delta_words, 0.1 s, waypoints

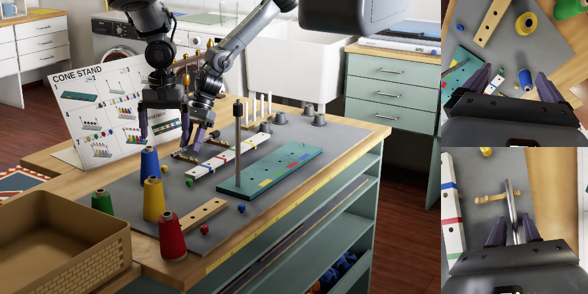R -102 711 1773, -29 87 -40, -81 0 59, 36. L -145 545 1445, 0 100 0, -99 0 11, 94. Base. Camera 742, 0 37 93, 100 1 0

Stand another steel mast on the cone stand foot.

R tipaway 0 close 36 L up 1 B500500500
